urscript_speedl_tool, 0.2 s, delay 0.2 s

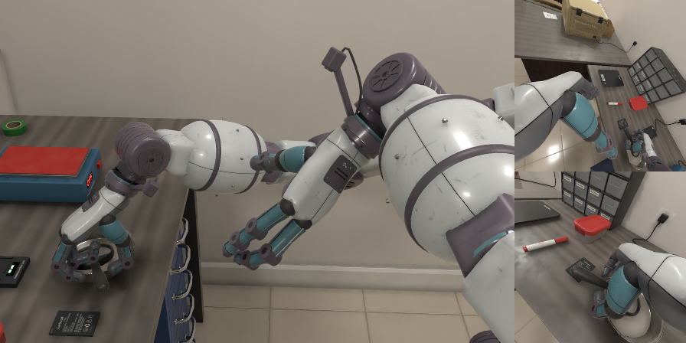R -293 784 827, 7 97 -22, -96 0 -30, 23, tips 24 28 133, 25 88 135, 9 53 89. L -9 500 669, -71 58 40, 20 -37 90, 119, tips 21 14 152, 30 -130 154, 6 -130 154. Camera 823, 0 55 83, 100 0 0

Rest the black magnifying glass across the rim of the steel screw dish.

speedl(in_tool([-0.001, 0.003, -0.090, 0.00, 0.00, 0.00]), a=5) # right
rq_move(207) # right
set_thumb([0.000, 0.000, 0.000]) # right
set_index([0.000, 0.000, 0.000]) # right
set_middle([0.000, -0.001, 0.008]) # right
speedl(in_tool([0.000, 0.000, 0.000, 0.00, 0.00, 0.00]), a=5) # left
rq_move(0) # left
set_thumb([0.000, 0.000, 0.000]) # left
set_index([0.000, 0.000, 0.000]) # left
set_middle([0.000, 0.000, 0.000]) # left
